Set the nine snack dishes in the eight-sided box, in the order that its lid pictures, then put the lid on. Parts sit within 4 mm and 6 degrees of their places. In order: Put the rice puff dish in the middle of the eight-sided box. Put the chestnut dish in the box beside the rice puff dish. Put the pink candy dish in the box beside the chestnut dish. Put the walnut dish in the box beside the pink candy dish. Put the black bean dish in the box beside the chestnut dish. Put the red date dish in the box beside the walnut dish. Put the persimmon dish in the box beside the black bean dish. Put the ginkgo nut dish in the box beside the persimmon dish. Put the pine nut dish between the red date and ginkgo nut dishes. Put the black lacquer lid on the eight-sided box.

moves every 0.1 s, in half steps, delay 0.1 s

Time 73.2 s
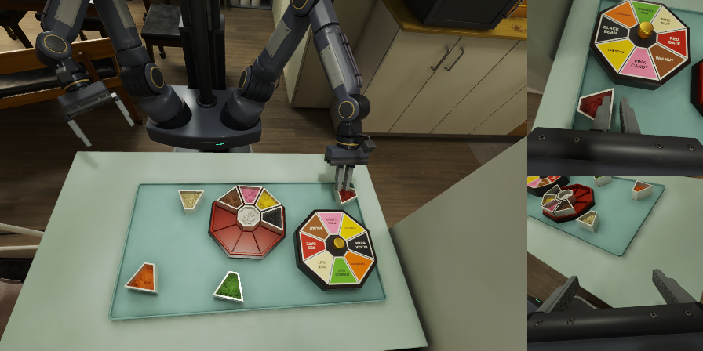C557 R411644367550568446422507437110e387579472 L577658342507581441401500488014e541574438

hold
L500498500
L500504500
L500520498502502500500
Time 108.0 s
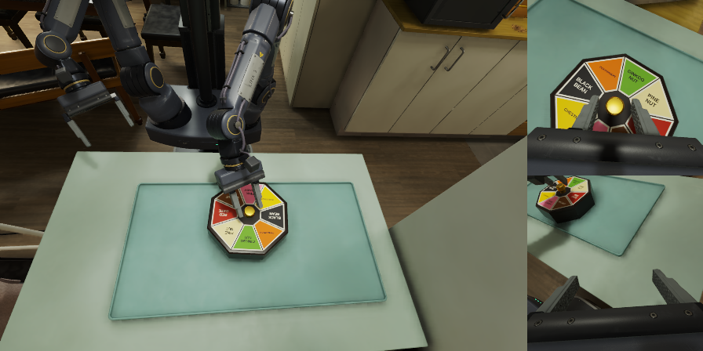C557 R411645366550568446422507437110e387579472 L509652319530579446413500451052e514573417

L502448570510500505540
L502460564510500505537
L501478538506500503500
L501492514
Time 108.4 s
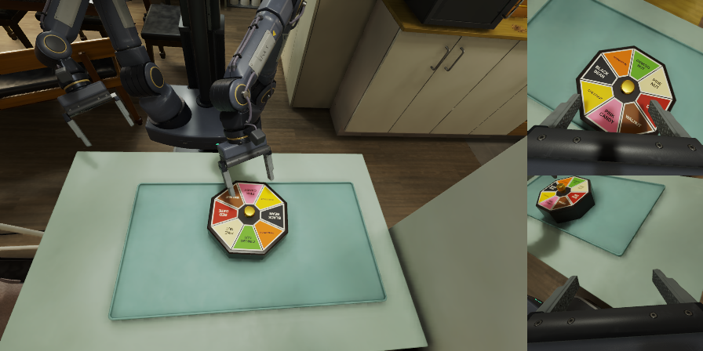C557 R411644367550568446422507437110e387579472 L510643332527583452413500451109e522571429

L500500502502500500500
hold
hold
L500498502
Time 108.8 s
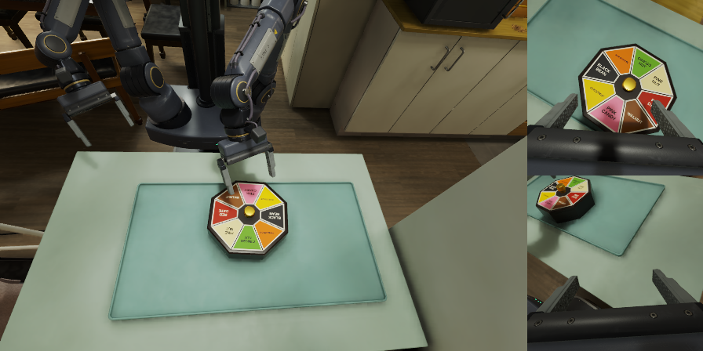C557 R411645367550568446422507437110e387579472 L510643333527584453413500451110e523571430

hold
hold
hold
hold
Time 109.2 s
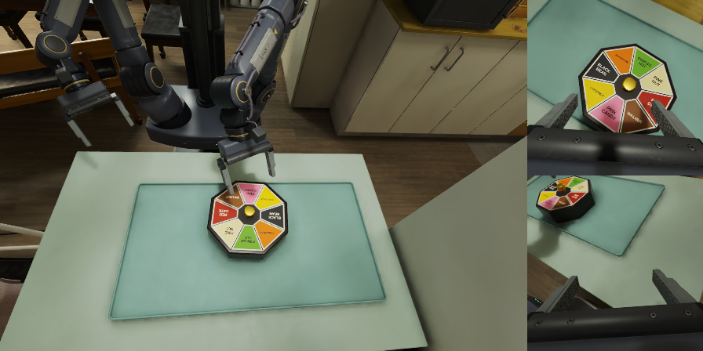C557 R411644367550568446422507437110e387579472 L510642333527584453413500451110e523571430

hold
hold
hold
hold
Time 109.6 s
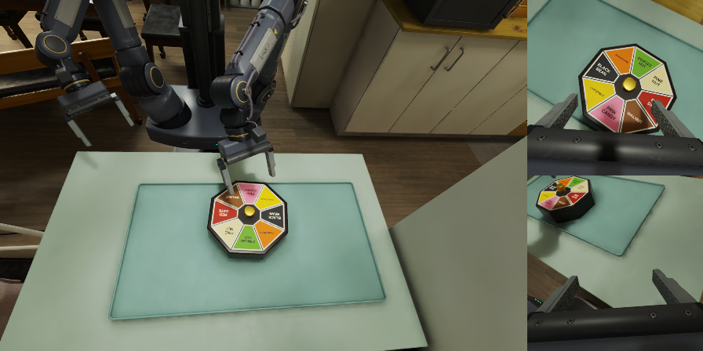C557 R411644367550568446422507437110e387579472 L510642333527584453413500451110e523571430

done
